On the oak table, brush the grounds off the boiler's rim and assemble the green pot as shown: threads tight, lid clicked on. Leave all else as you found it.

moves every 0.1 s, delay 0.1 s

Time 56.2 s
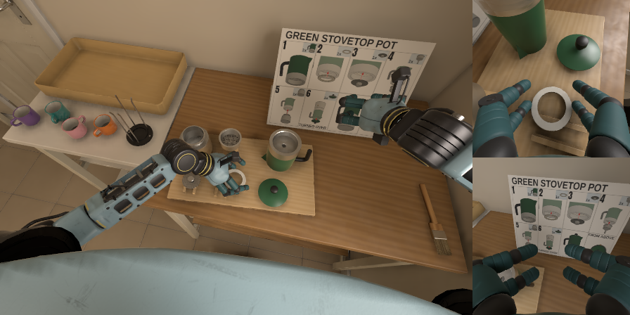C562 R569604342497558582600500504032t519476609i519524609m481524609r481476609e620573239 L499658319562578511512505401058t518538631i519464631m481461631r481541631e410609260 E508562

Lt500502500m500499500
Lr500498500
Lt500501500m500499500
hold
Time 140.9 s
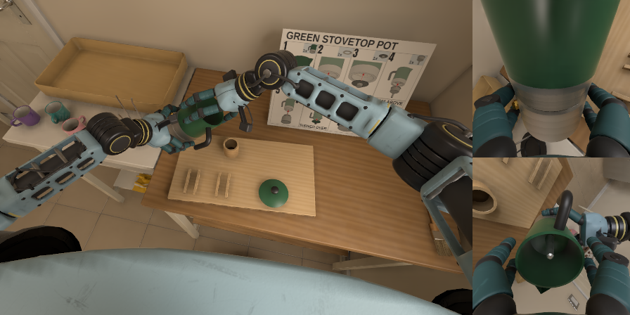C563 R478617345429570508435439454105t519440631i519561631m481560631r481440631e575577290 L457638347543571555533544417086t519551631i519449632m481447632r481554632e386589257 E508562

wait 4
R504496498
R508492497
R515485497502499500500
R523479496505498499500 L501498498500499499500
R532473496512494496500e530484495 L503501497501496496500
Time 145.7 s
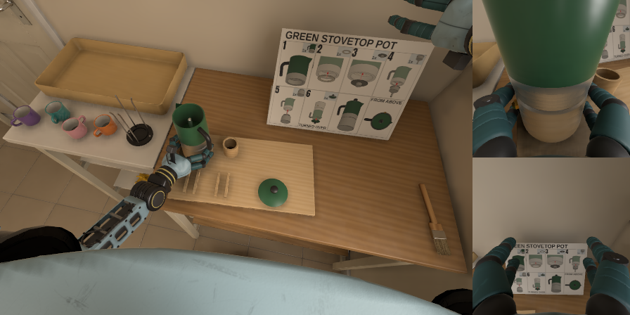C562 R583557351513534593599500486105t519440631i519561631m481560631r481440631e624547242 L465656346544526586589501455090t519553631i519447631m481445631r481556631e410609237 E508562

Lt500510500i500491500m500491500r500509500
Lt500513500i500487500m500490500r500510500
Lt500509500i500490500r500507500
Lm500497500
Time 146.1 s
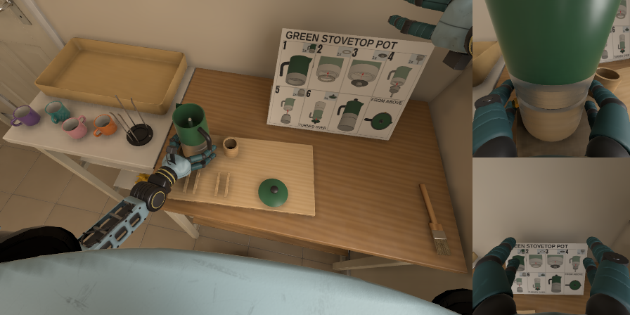C562 R583557351513534593599500486105t519440631i519561631m481560631r481440631e624547242 L465657346544526586589500455112t519565631i519437632m481436631r481564631e410609237 E508562

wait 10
L499500500
L498500500
hold
L499499499
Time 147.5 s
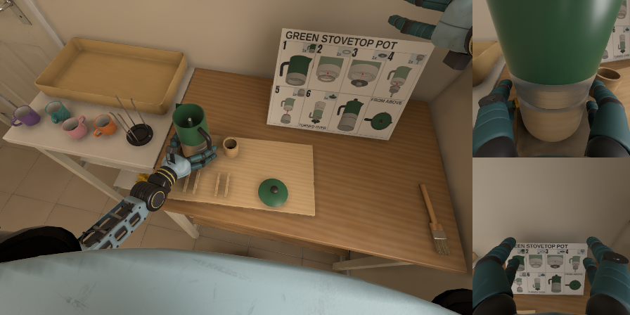C562 R583557351513534593599500486105t519440631i519561631m481560631r481440631e624547242 L465657346544526586589500455112t519566631i519434631m481434631r481566631e409609237 E508562

hold
hold
L497497494
L493495487
L488490477
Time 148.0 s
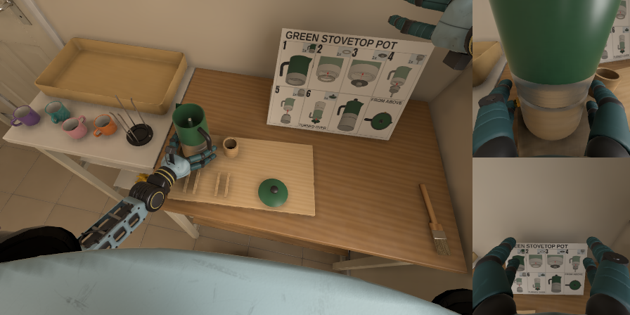C563 R583557351513534593599500486105t519440631i519561631m481560631r481440631e624547242 L464656345544526586589500455112t519566631i519434631m481434631r481566631e409609237 E508562

L484486467
L481483459500501500500
L483482454499502501500t500494500i500506500m500506500r500494500
L495481452497505504500t500488500i500512500m500512500r500488500
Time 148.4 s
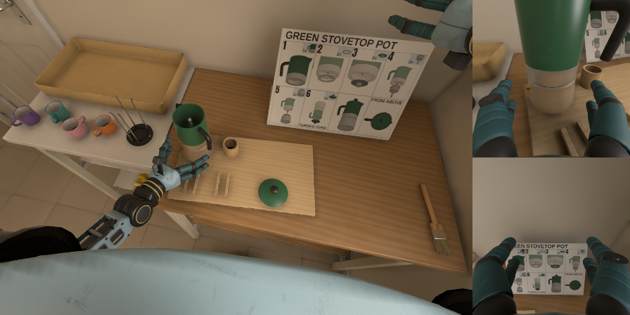C562 R583557351513534593599500486105t519440631i519561631m481560631r481440631e624547242 L458652333544527586589500454112t519566631i519434632m481434631r481566631e404603227 E508562

L510481452495510508500t500488500m500511500
L531481453492516512500t500489499i500510499m500511499r500490499
L547482455490521516500t500489499i500510499m500511499r500490499
L560483459489525517500t500488500i500510500m500511500r500489500
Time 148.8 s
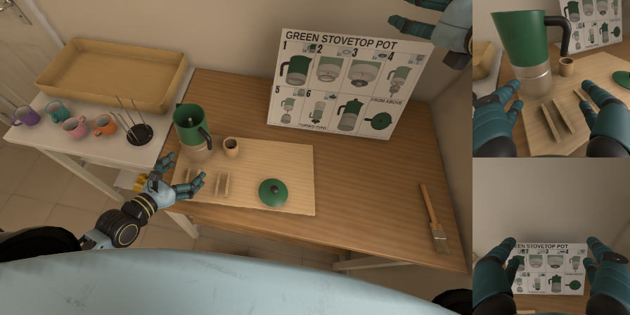C562 R583557351513534593599500486105t519440631i519561631m481560631r481440631e625547242 L464645317552538577582505442088t519551631i519447631m481448631r481553631e399593216 E508562

L566484464489527517500t500487500i500511500m500512500r500488500e509514509
L571486471489529516500t500494500i500512500m500512500r500488500e513528528
L573489479489530514500t500495500i500510500m500505500r500495500
L575493489489531513500t500497500i500504500m500505500r500495500
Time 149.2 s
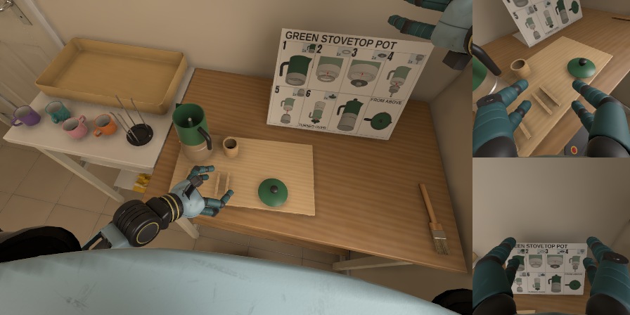C562 R583557351514534593599500486105t519440631i519561631m481560631r481440631e624547243 L488641304562559552558511419063t519539631i519460631m481461631r481540631e404597216 E508562

L575497499489531512500t500497500i500503500m500504500r500496500
L571501509490531510500t500488499i500516498m500518498r500482498
L564503515490529508500t500496500i500507500m500506500r500494500
L549503516492523506500t500502500i500498500m500497500r500502500
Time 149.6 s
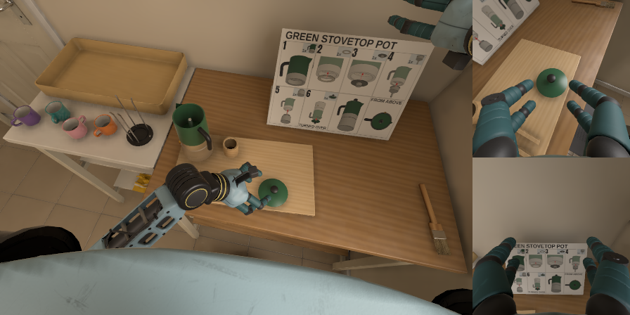C562 R583557351514534593599500486105t519440631i519561631m481560631r481440631e624547242 L516642305565574517520504402042t519530630i519471631m481472631r481528631e423615247 E508562

L533502514495516504500
L517500508497509502500i500494500
hold
Lm500499500
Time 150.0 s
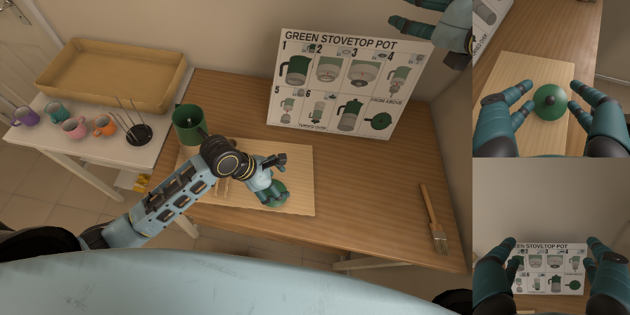C563 R582557351514534593599500486105t519440631i519561631m481560631r481440631e624547242 L525642308564577504506500400054t519535631i519465631m481465631r481535631e431615258 E508562

hold
hold
hold
hold
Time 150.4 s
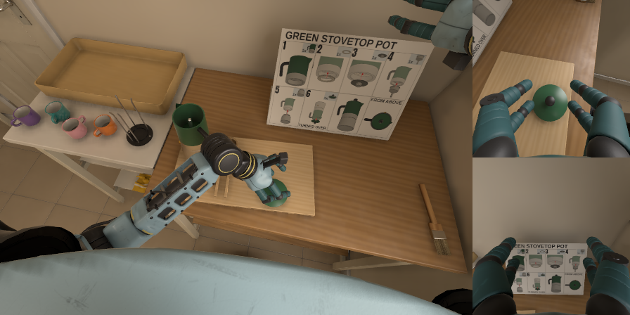C563 R582557351513534593599500486105t519440631i519561631m481560631r481440631e624547242 L525642308564577503506499400055t519535631i519464631m481465631r481535631e432615259 E508562

L500502499t500495500i500505500m500505500r500495500
L500506500
L502511500t500495500i500505500m500505500r500495500
L503515500501501499500t500495500i500505500m500505500r500495500
L504518500t500498500
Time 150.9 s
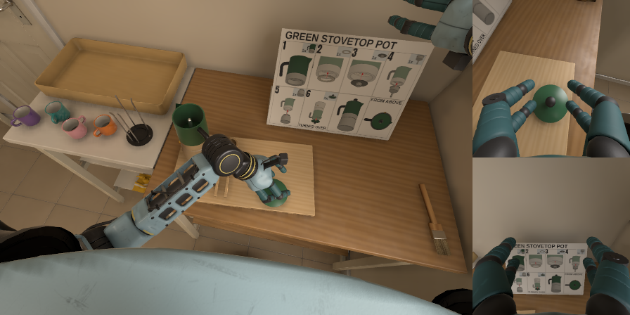C563 R582557351513534593599500486105t519440631i519561631m481560631r481440631e624547242 L526645308564577503506499400045t519530631i519469631m481469631r481531631e432615259 E508562

L503519500t500491498i500514497m500514497r500486497
L502517500t500496500i500506499m500506499r500494499
L500514500t500490498i500515496m500515496r500485496
L499510499t500493501i500507501m500506501r500494501
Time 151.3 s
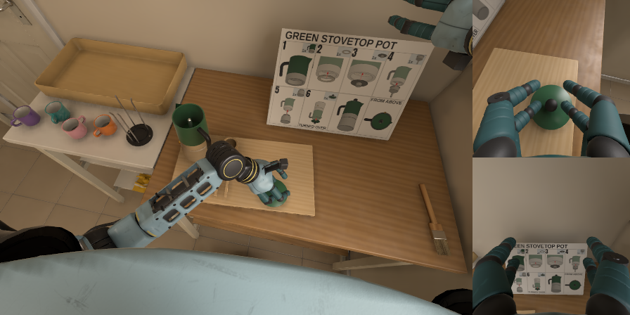C563 R582557351513534593599500486105t519440631i519561631m481560631r481440631e624547242 L527651309565576503505500400030t519524630i519478630m481478630r481522630e433616258 E508562

L499506499t500498500i500503500m500503500r500497500
Lt500493498i500511496m500512496r500488496
Lt500487494i500522489m500524489r500476489
Lt500485493i500523488m500526487r500474487
